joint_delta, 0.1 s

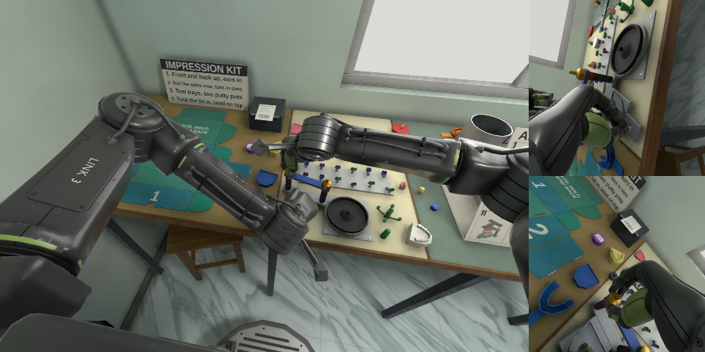R joints 82 20 -92 99 49 -71 69, 508 18 94, -2 0 -100, 96 29 -2, 17, tips 15 32 124, 24 63 125, 7 64 125, -10 40 59, -21 40 53. L joints 86 13 -117 119 28 -81 75, 405 -3 27, 28 32 -90, -77 64 -2, 0, tips 11 -39 122, 22 -43 120, 7 -52 124, -10 -41 61, -22 -40 55. Torso joints 446. Base. Camera 97 13 561, 63 11 -77, 17 -98 0

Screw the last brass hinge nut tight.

R483417519452461302740485t501513496i498492498m499492497r500501498l500501498 L491500489495493504502500t502497499i504489505m500501500r500500500l501500500 B500500500
